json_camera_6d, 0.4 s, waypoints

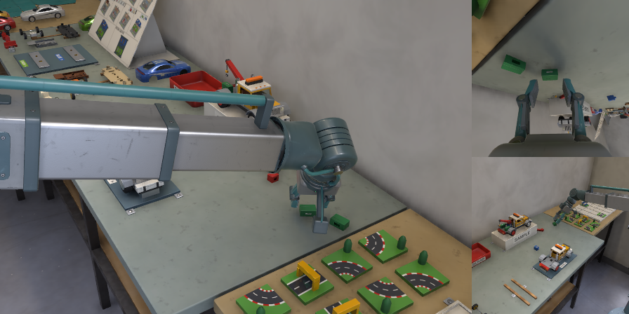R 145 85 964, -1 44 90, -100 -2 1, 45. Base. Camera 620, 1 -85 -53
{"arm": {"position": [0.145, 0.085, 0.964], "rotation": [-0.023, 0.897, -0.441, -1.000, -0.023, 0.005], "gripper": 0.045}, "base": [0.000, 0.000, 0.000]}

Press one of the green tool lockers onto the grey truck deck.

{"arm": {"position": [0.146, 0.100, 0.976], "rotation": [-0.016, 0.897, -0.441, -1.000, -0.018, -0.002], "gripper": 0.045}, "base": [0.000, 0.000, 0.000]}
